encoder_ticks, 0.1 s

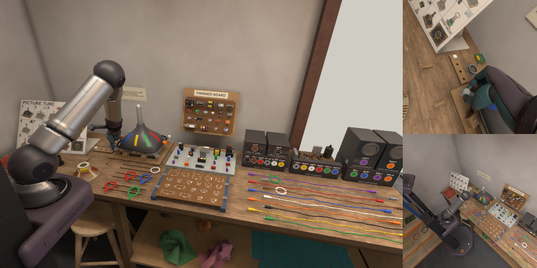R joints 22 55 35 99 -16 6 -29, 583 126 71, -3 3 -100, 77 63 -1, 5, tips 15 32 124, 16 60 126, 6 45 62, -10 43 56, -22 42 51. Torso joints 683. Base. Camera -330 -552 708, 87 16 -46, 20 -98 3
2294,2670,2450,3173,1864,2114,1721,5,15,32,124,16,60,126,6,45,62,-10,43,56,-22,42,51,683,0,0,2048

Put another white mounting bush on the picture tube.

2294,2671,2450,3173,1863,2113,1720,5,15,31,124,16,61,126,6,45,62,-10,43,55,-21,41,52,683,0,0,2048
